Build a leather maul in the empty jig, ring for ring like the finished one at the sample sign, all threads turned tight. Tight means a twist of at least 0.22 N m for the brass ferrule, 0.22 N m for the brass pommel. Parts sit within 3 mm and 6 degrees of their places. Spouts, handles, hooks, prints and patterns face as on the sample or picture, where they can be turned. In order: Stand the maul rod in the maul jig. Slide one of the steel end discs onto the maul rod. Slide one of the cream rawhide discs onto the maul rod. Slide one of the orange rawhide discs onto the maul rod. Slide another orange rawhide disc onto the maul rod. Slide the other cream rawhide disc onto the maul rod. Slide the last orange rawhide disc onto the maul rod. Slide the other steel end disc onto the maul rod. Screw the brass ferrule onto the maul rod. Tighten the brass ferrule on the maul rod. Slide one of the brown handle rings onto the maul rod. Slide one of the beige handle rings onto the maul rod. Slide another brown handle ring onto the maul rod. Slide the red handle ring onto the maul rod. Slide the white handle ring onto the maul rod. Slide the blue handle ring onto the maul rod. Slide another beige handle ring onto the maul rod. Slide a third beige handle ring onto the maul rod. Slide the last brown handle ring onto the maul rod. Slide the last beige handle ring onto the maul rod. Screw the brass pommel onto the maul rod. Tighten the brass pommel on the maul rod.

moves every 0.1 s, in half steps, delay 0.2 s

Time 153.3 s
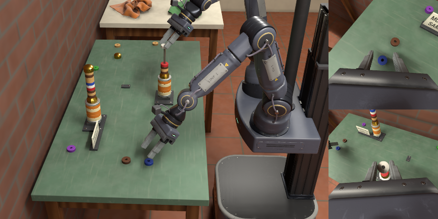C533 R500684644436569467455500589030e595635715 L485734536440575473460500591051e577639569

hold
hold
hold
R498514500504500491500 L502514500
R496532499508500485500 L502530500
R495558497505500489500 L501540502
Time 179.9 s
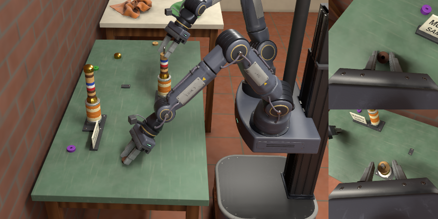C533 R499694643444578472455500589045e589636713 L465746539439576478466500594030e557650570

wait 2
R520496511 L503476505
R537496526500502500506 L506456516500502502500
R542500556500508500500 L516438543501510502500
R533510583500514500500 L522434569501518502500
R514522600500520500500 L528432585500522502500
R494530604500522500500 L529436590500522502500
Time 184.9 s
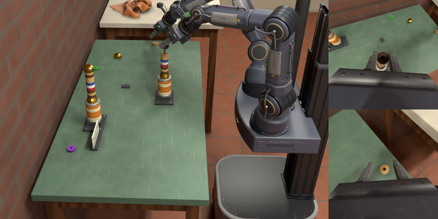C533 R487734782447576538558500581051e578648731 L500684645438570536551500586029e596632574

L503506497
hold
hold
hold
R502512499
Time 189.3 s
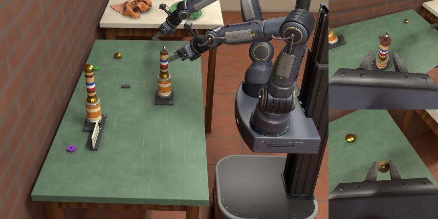C533 R489726756439574527541500591028e589640725 L508695638431555547556499583050e607633567

R508448401500478502500 L509516490523510533500
R508448403500478502500 L510516492522510528500
R509446399500476502500 L510514494519508523500
R509448399500476502500 L508508494514506518500
R509448399500476502500 L505502497508504510500
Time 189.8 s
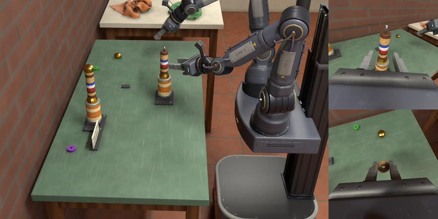C533 R491713730433573514521501598028e601636722 L511700635425524562564499577050e605631575

R509446397500476502500
R511446400500478502500 L502496499501500502500
R509446397500478502500 L502498499
R509448399500476502500
R511446400500476502500
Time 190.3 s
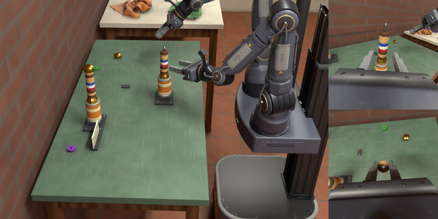C533 R493699704430572499500501600028e608635720 L511701635426514565566500575050e600630584

R511446398500476502500
R511446398501476502500
R511450400500476502500
R511450398500476502500
R511454398500476502500
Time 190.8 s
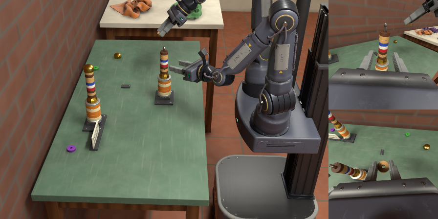C533 R496686677431571485479501598028e607634719 L511702635425514565566500575050e600630585

R512462396500476502500
R512480402500478502500
R510500418500484502500
R507516448500490502500
R504520476
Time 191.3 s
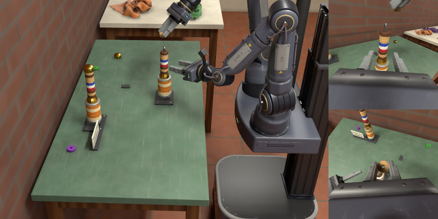C533 R498676651435570471459500591028e599634716 L511702635425514565566500575050e600630585

R503514495
hold
hold
R502498500
hold
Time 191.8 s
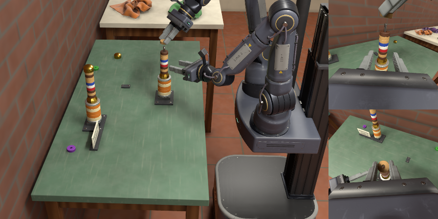C533 R499679644436569468455500589028e596634714 L511702635425514565566500575050e600630585

hold
hold
R503500503
hold
R502498500
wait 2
R502506499
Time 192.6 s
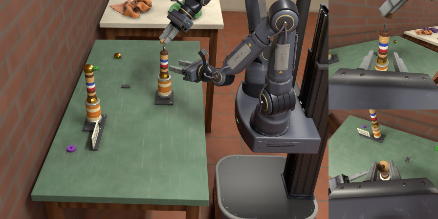C533 R499679644436570468455500589028e596634714 L511702635425514565566500575050e600630585

R502516499
R502520500
R502516500
R504512501
R506508501
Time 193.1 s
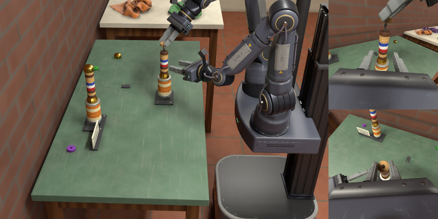C533 R499683644436569468455500589028e596634714 L511702635425514565566500575050e600630585

R506506501
R504508501
R502508500
R502506500
hold
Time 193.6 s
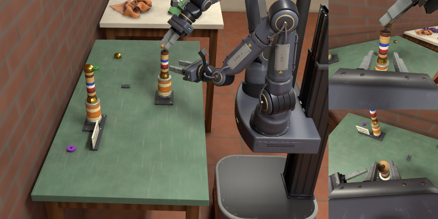C533 R500685644436569468455500589028e596634714 L511702635425514565566500575050e600630585

R502500500
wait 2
R500504500503500497500
R500510498504500491500
R499514496505500489500
R499512498504500491516
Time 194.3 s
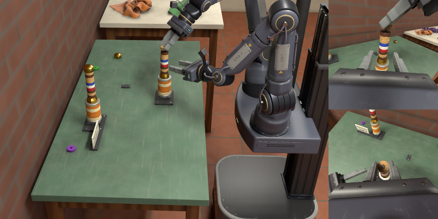C533 R500687644437571468455500589028e595634714 L511702635425514565566500575050e600630585

R500506498
hold
hold
hold
hold
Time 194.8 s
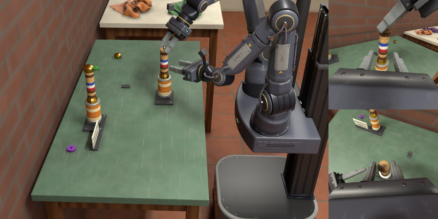C533 R499689643441575470455500589043e592635713 L511702635425514565566500575050e600630585

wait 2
R521496514
R536496530500500500512
R523506557500504500500
R492522581500506498500
R463536590500508498500
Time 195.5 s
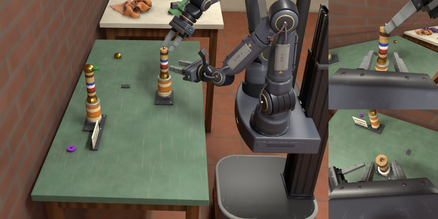C533 R503689648441575470455500589044e596634715 L512701635426514565566500575050e600630585

R447540588500508500500
R439542586500510500500
R439540588502510500500
R441540586502510500500
R441540586500508502500
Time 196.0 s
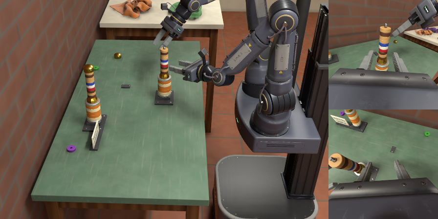C533 R491699671439576475462500593056e596635718 L511702635425514565566500575050e600630585

R442540584500508502500
R439540586500510500500
R439540588500510500500e448530526
R439542588500510500500e447536530
R439542588500510500500
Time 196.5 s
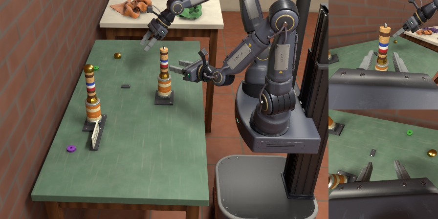C533 R475710693438576480470500595056e585640722 L511702635425514565566500575050e600630584

R440540584502508500500
R442538584501508502500
R441540586500510502500
R439540586500510500500
R437542585500510500500
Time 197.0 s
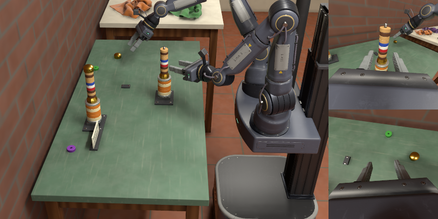C533 R459721716436576485477500597056e572650729 L511702635425514565566500575050e600630584

R439540586502510500500
R444538583502510500500
R454530567
R470520544500504502500
R484508523500504502500
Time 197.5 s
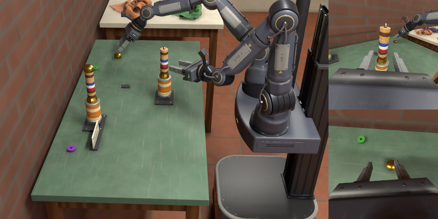C533 R442732739436576491486500599056e557667735 L511702635425514565566500575050e600630584

hold
hold
hold
R502498499
hold
R502506499
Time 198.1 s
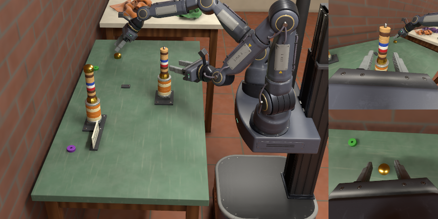C533 R439734743435576492487500599056e553673736 L511702635426514565566500575050e600630584

R500522498
R500536498
R502538500
R502532500
R502530499
R501522496
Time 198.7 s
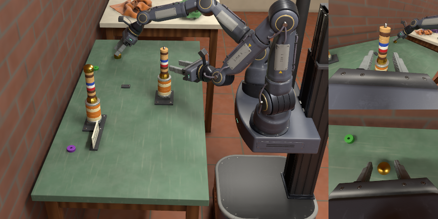C533 R439741743435576492487500599056e552676737 L511702635425514565566500575050e600630584

hold
hold
R502496499502500500460
R502498499502500500460
R502498499500500500460
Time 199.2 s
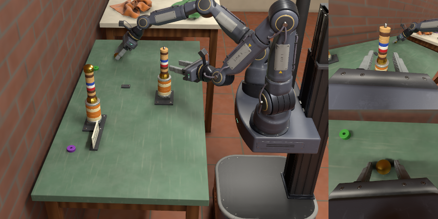C533 R439746743435576492487500599056e551678737 L511702635425514565566500575050e600630584

hold
hold
R500498500500500500460
hold
R502498499
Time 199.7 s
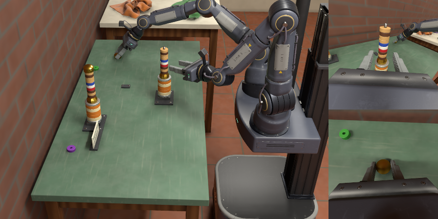C533 R439746743435576492487500599037e552677737 L511702635425514565566500575050e600630584

hold
hold
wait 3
R503476495
R508456485500496500500
R519438464500482502500
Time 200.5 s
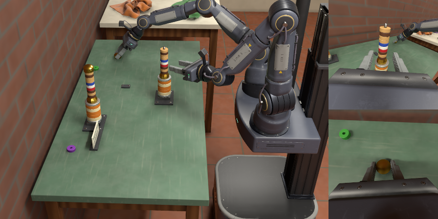C533 R439746743435576492487500599037e552677737 L511702635425514565566500575050e600630584

R533438442500470500500
R540440430500464500500
R542442424500462500500
R544444422500460500500
R545442421500460500500
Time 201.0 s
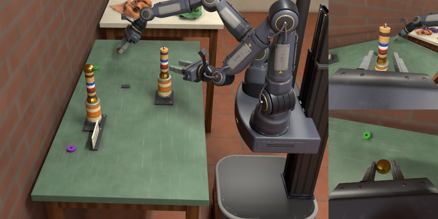C533 R445733732438576480470500595037e558670738 L511702635426514565566500575050e600630584

R547444421500460500500
R546444423500462500500
R546444425498462500500
R546444425498462500500
R546444423500460500500
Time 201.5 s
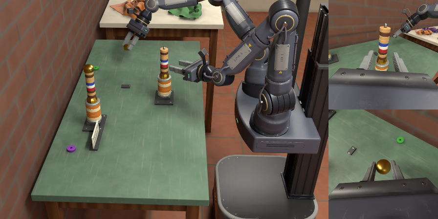C533 R457719712448576460438499579037e565663739 L511702635426514565566500575050e600630584

R547444421500460500500
R546444423500462502500
R548444425500462500500e496496491
R548442425500462500500
R548444425498460500500
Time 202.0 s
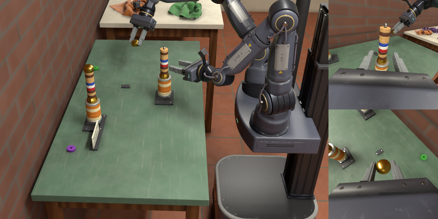C533 R468705693465576445415500553037e566659736 L511702635425514565566500575050e600630584

R548444425498460500500
R547446429500462500500
R547446429500464500500
R549446430500464500500
R548450432500462500500
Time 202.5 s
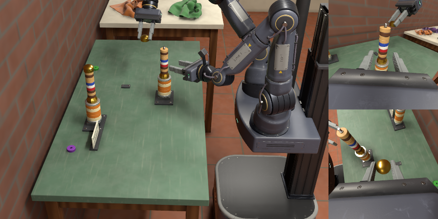C533 R481690673487576436402500520037e563658731 L511702635425514565566500575050e600630584

R545454435500462500500
R543462437500464500500
R543466435500466500500
R546482433498468500500
R546496433498470500500
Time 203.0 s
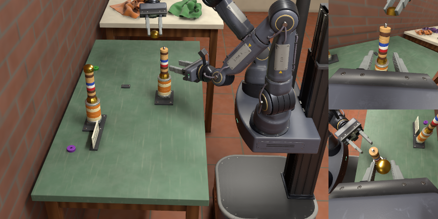C533 R492678656509576435401500486037e557658721 L511702635425514565566500575050e600630584

R532514454500480500500
R516520477500490500500
R507516496
R504506499
hold
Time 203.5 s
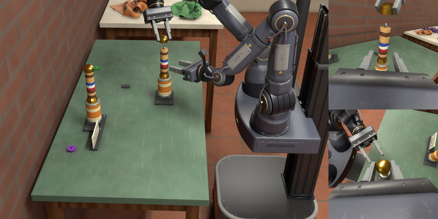C533 R501679643522576439406500466037e553658714 L511702635425514565566500575050e600630584

hold
hold
Le498500491
Le497502481
Le496502476
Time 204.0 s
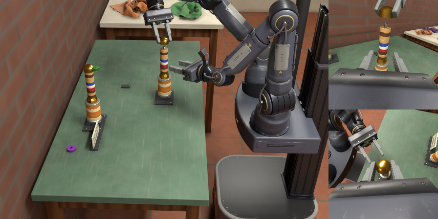C533 R501680643523575438406500466037e553658715 L511702635426514565566500575050e600630584

R502504500 L503498503500494500500
R502514500 L504498507500484500500
R502522500 L507498514500476500500
R502522500500502502500 L508500517500468500500
R502516500500512502500 L508500517498464500500
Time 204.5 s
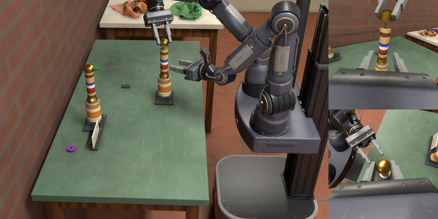C533 R501682643523575438406500466037e553659716 L512701636421514560560500580050e600630581

R502506500500526500500 L505500514498462500500
R500498500500538500500 L502498509500462500500
R498500500500540500500 L499498506500460500500
R498500500500540500500 L489496510502468500500
R498500500500540500500 L475498518502480500500
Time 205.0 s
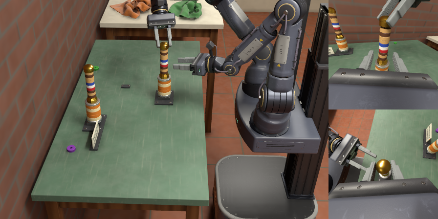C533 R501685643509575435401500485037e559655721 L513702639406514532532500595050e610630600

R498500500500540500500 L460500519
R500500500502540500500 L449500516
R500500500502540500500 L448500510500498500500
R500500500502540500500 L455498507
R500500500500530500500 L470498505
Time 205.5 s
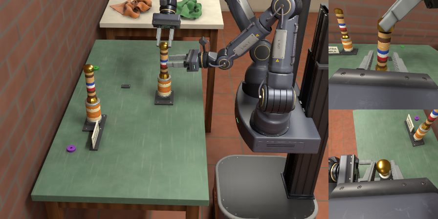C533 R500685643486575436402500522037e572647724 L503702644403514519520500598050e611634619

hold
hold
hold
R502500499502500500510 L502498499500500500460
R502500499502500500506 L502498499500500500460
L502498499500500500460
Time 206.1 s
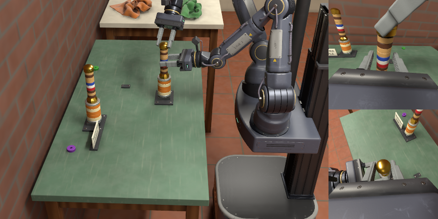C533 R500685643475575439407500538037e579643723 L498702645403514519519500598050e606635622

hold
L500498498500500500460
L500498498500500500468
R502498499498500500500
R500500498491500502500 L502498499
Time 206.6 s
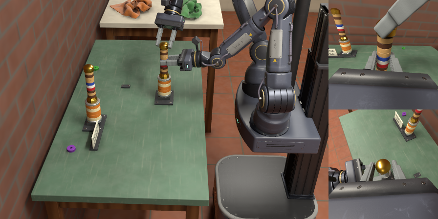C533 R500685643475576440408500538043e579643723 L498702645403514519519500598031e606635622

R501504496484500506500
R501506496477500511500e511510532
R501508496472500512500
R500508498470500511500
R503506497472500512500
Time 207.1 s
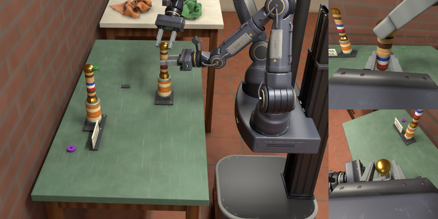C533 R500686642472568432408500538043e581644726 L498702645403514519519500598031e606635622

R503504497477500511500
R500504498483500508500
R491502502491500504500
R484500500
R481498479
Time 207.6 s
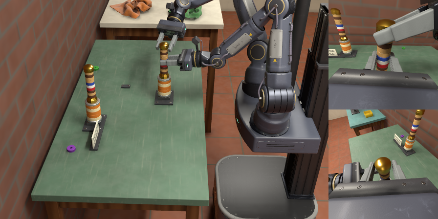C533 R499688642466548419408500538043e581649736 L498702645403514519519500598031e606635622

R476498457
R475498444
R481498446
R503498462
R526498480
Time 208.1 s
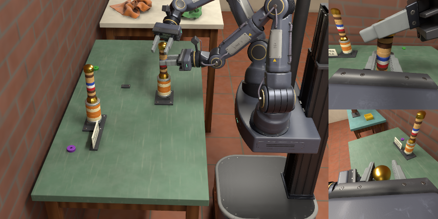C533 R495688635467547418407500538044e574651732 L497702645403514519519500598031e606635622

R534498513
R529498540
R528500552
R522500551
R501500535
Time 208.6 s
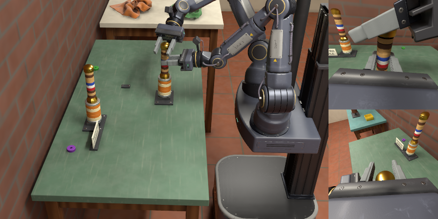C533 R498688634466547418408500538044e577649733 L498702645403514519519500598031e607635622

R479498517
R471498484
R474498456
R475498444
R481498446
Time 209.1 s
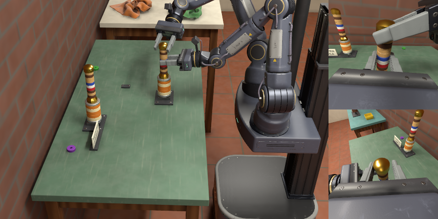C533 R497688641467547418407500538044e578650735 L497702645403514519519500598031e606635622

R503498462
R525498482
R534498513
R529498540
R528500552
